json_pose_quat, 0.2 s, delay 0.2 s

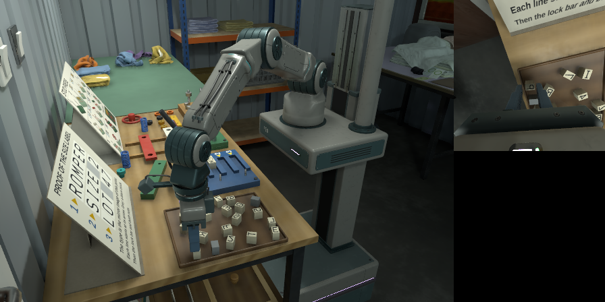R 606 410 53, 1 0 -100, -23 -97 0, 29. Base. Camera 760 981 569, -34 -82 -46, -92 39 -1
{"arm": {"position": [0.606, 0.410, 0.053], "rotation": [0.001, -0.993, 0.116, -0.004], "gripper": 0.029}, "base": [0.000, 0.000, 0.000]}

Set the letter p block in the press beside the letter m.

{"arm": {"position": [0.606, 0.410, 0.035]}}
